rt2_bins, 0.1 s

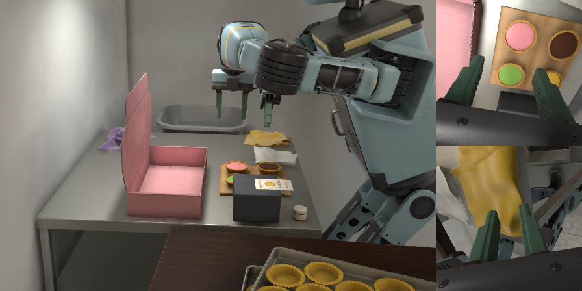R 288 -247 46, 1 64 -77, 0 -77 -64, 23. L 429 128 184, 1 0 -100, -100 3 -1, 56. Base. Camera 460 1450 580, 0 -94 -35, -100 -1 3

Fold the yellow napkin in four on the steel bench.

0 128 126 132 128 128 128 194 128 128 128 128 128 128 125 128 128 128
